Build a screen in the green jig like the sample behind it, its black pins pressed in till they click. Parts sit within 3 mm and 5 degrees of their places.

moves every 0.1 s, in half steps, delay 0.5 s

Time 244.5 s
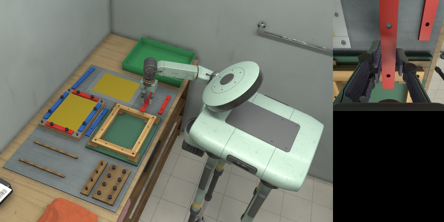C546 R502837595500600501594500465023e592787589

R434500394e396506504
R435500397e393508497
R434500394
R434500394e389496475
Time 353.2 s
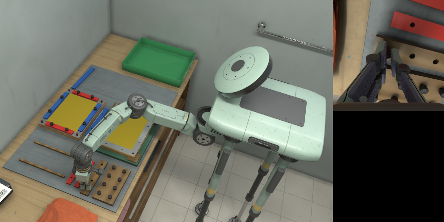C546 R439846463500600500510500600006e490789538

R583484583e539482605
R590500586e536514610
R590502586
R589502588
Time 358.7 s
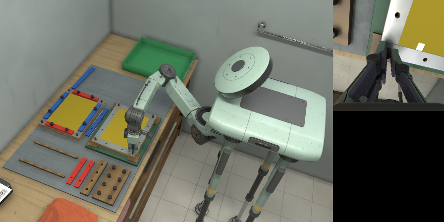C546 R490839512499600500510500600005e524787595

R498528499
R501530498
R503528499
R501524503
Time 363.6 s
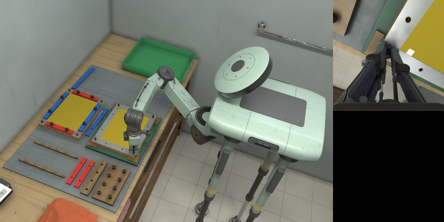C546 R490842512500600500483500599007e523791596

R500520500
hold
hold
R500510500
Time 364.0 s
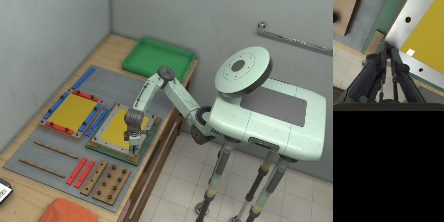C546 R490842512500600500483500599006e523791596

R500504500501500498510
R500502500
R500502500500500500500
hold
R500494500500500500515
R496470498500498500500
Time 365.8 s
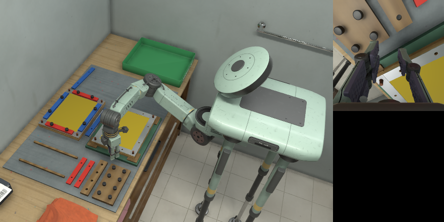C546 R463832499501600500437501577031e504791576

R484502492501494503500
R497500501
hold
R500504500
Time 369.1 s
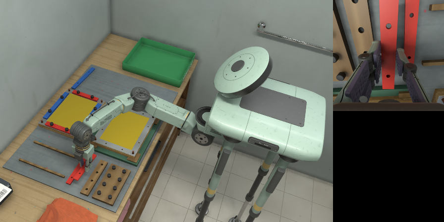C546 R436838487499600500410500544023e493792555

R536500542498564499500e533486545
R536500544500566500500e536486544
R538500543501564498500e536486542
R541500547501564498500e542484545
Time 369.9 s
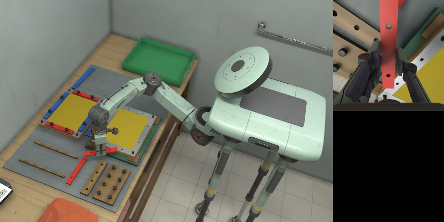C546 R452833506499600500481500598023e507785577

R514524516501504498500
R503510506
R500500500
hold
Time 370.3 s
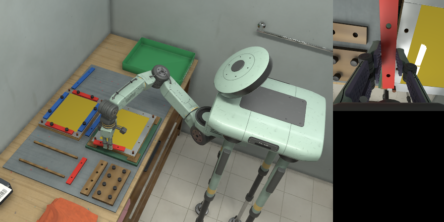C546 R461834516499600500528500596023e517782587

hold
R500502500501500503500
R498506499
R498512499499500502500
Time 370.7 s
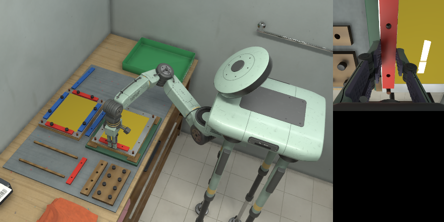C546 R465838521500600500535499594023e521783591

R500514500
R500514500
R500510500
R500506500
hold
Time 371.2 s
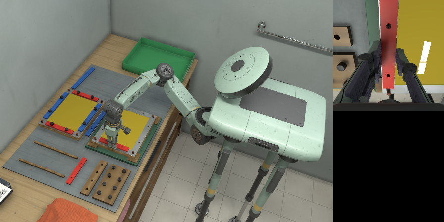C546 R465839521499600501535499594023e521783591

hold
R500500500500500500500
hold
hold
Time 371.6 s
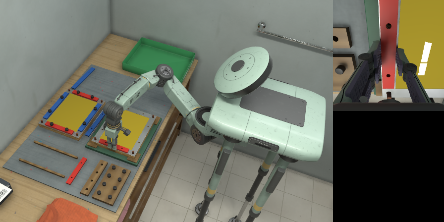C546 R465841521499600500535500594023e521785592

hold
R500500500500500500511
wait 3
R498490499500502500500
R496462495501508503500
R482446486501522503500
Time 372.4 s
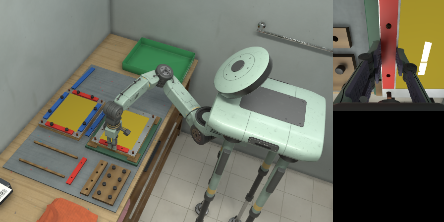C546 R465841521500600500535500594025e521785592

R457458466500544500500
R436480450501562498500e443494440
R433496446500570500500e440506438
R438502451499572502500e450502441
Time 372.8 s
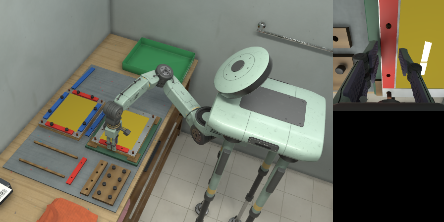C546 R465841521500600500536500593034e521785592

R444502456499570502500e460492443
R444502456499568502500e465494443
R441502453499570502500e465496438
R440502455499570502500e466492432
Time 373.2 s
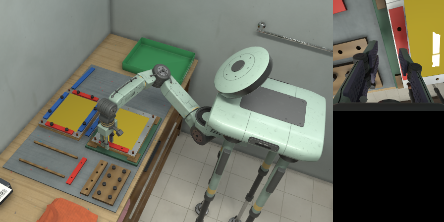C546 R457832514499600501561500579034e514780583

R438502451499572502500
R436502450499568502500
R434504449500562500500
R442504456500550500500
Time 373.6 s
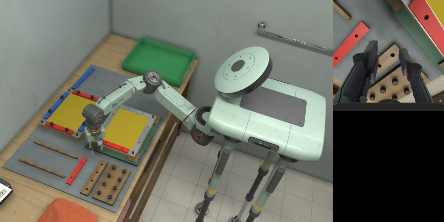C546 R444832504500600501593500538034e504780570

R470502475501526503500
R490500493
hold
hold
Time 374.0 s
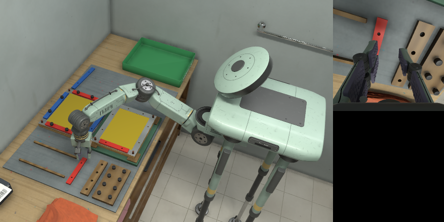C546 R431833494500600500599500488034e497780555

R498530504497498501500e499506511
R500558504
R500576504
R500574500
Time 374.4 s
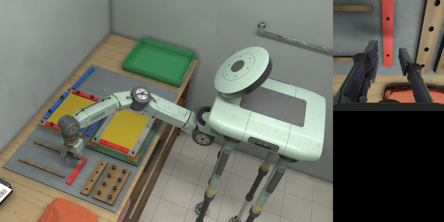C546 R423833488500600501594500465034e493782544

R500560500
R500542500
R500520500
R500506500
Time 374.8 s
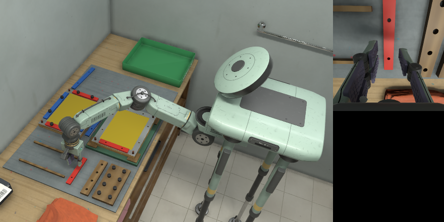C546 R423839489500600500594500466034e493784546

hold
R500500500500500500478
hold
hold
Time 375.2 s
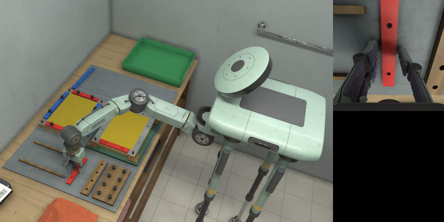C546 R423852489500600500594500466034e491790548

hold
hold
hold
hold
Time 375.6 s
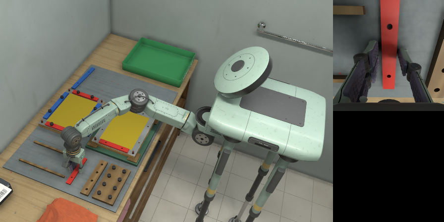C546 R423853489500600500594500466031e491791548

hold
R500470500e505480496
R503438504500498500500e509464496
R515414519500492500500e516458513
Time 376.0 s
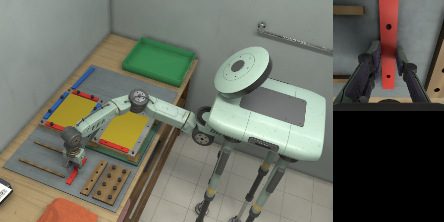C546 R423853489500600500594500466023e491791548

R528414542500484500500e527456539
R546438570500472500500e540462574
R561472589501462498500e550478597
R566492601501456498500e556492607
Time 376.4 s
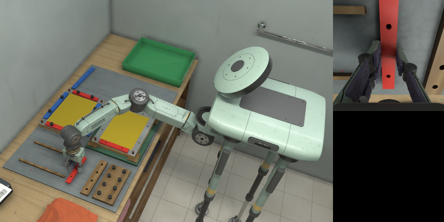C546 R423849489500600500594500466023e492789548

R568500602499452497500e563496604
R571502601499448497500e568502598
R571502601501446498500e572508590
R572502604501442498500e576514586
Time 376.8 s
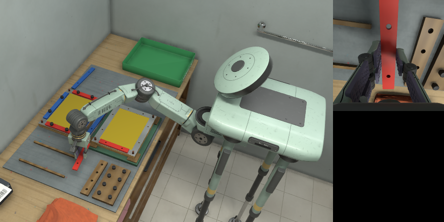C546 R431834500499600500598501481023e498780557

R570500603501440498500e581520582
R570500603501442498500e585522575
R570502603502444496500e587524567
R571502606499442497500e592528561
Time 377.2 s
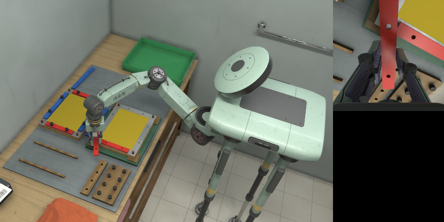C546 R446833521499600499598501517023e511779579

R570502603499444497500e593532554
R572502604501448498500e597532547
R572502604501452498500e597526538
R570502603501458498500e608500526
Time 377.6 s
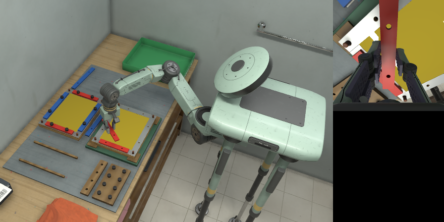C546 R460833543499600500583501556023e529782597

R565506596501464498500e600498517
R548520571501478498500e572516514
R530532546500490500500
R512526520
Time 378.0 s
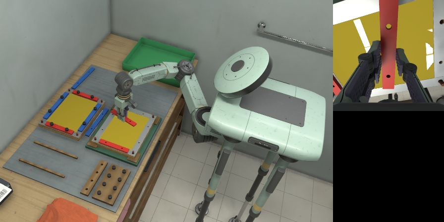C546 R476833565500600500554501584023e549789609

hold
hold
hold
R500502500500502500500
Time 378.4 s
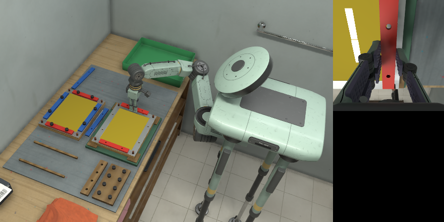C546 R488836582500600499535500594023e570791613

R498506499
R498512499500502500500
R500514500
R500514500
R500510500
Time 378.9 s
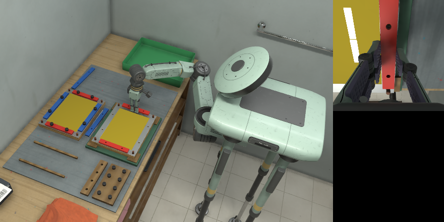C546 R489838584500600500534500594023e572793614

R500506500
hold
hold
R500500500
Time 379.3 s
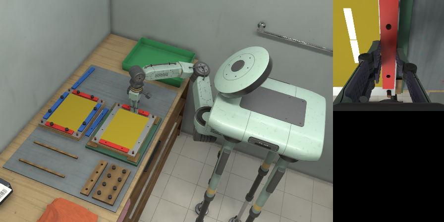C546 R488841584500600500536500593023e572795614

hold
hold
hold
R500500500500500500511
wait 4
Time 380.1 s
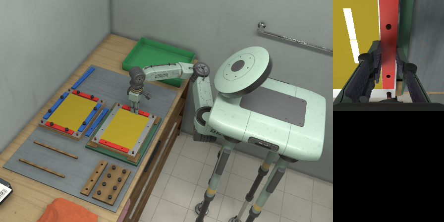C546 R489842584500600500536500593023e572795615

hold
R498488499500498500500
R494460499500492500500
R478446495500480500500e476462490
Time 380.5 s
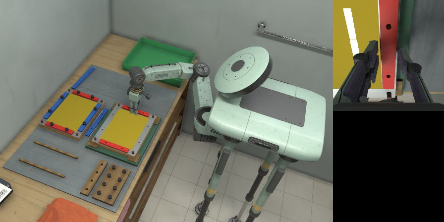C546 R489842584500600500536500593034e572795615

R447458485500456500500e448452483
R424480477500438500500e419472482
R417494476500430500500e415498484
R423500479502430501500
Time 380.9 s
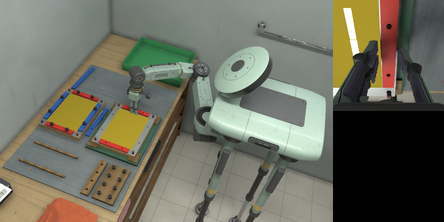C546 R488840584500600500535500594034e572795614

R429502480502430501500
R429502480502430501500
R429502480499432502500e435508477
R427502479499430502500
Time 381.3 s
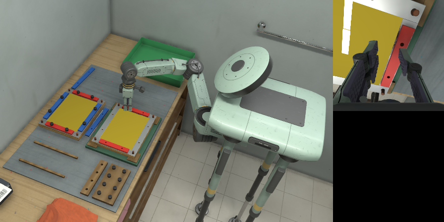C546 R476832580501600500500500600034e562788612

R427502479501430503500
R423504479502432501500
R417502476502438501500e425504453
R432502479499452502500e445496459
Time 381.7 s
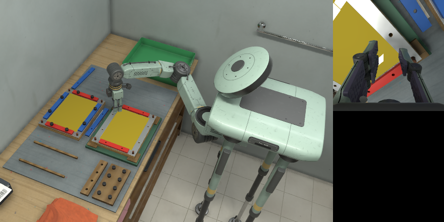C546 R460832576501600500450500587034e544791608

R463500489501476503500e473498479
hold
hold
R502500501500500500500
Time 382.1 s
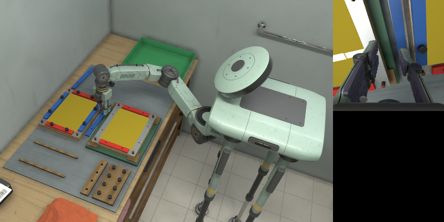C546 R444833572501600500414501551034e529793600

hold
R500500500
R500500500500512500500
R500500500499538502500
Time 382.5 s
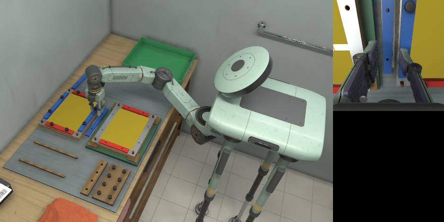C546 R437833570500600501407500537034e521793595

R501500498499560502500e504496502
R501500498500568500500
R501500498500570500500e503490499
R500500500500570500500
R502500501500570500500
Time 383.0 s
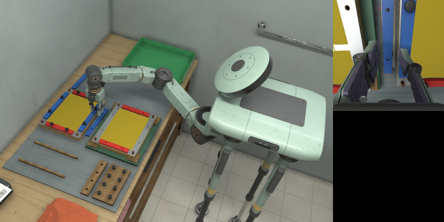C546 R437833570500600500408500540034e521793595

R500500500500570500500e503492499
R501500498500570500500
R501500498500572500500
R502500501500572500500e504492500
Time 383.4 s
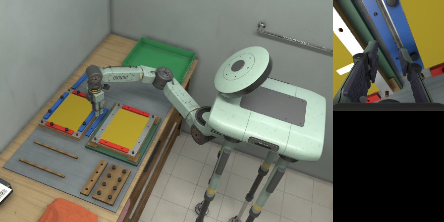C546 R437833569500600500437500578034e522792595

R502500501500570500500
R500500500500570500500e505486498
R501500498500570500500
R501500498500572500500
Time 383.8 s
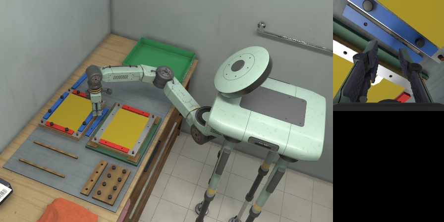C546 R437833569500600501484499599034e522790595

R500500500499570502500e503490499
R500500500499570502500
R503500499500572500500
R501500498500570500500e504488497
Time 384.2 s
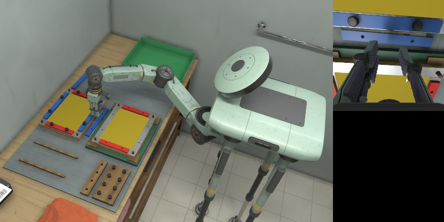C546 R438833569500600501535499594034e523788595

R500500500500570500500
R500498500500570500500
R501500498498572499500e502488496
R501502498500572500500
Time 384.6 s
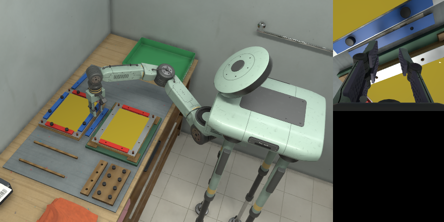C546 R438833569500600500578500563034e523786594

R501500498500570500500
R501500498500558500500
R500500500500534500500
hold
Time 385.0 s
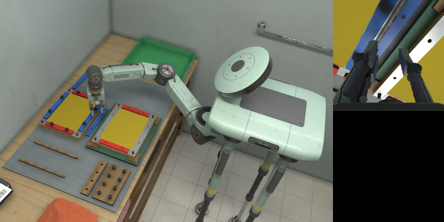C546 R438833569500600501599500516034e524784594

hold
R502528501500498500479e502508505
R502558501e503520511
R501570503e502528513
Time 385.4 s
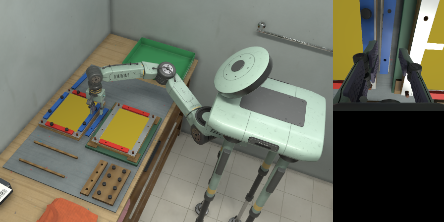C546 R438833568500600500595500467034e524782593

R499566502e499530511
R500550500e502520508
R500536500499500502500e501516507
R500520500
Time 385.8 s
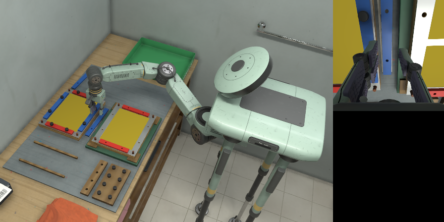C546 R438835568500600500593500463034e524783594

R502512501
R505508512
R508508523
R509508530
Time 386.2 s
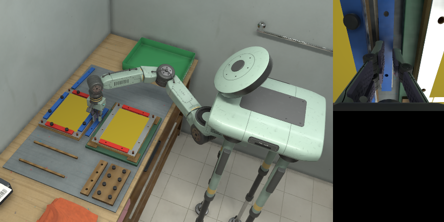C546 R438849569501600500593500463013e524788596

R509508530
R510508532
R510508532
R510508532
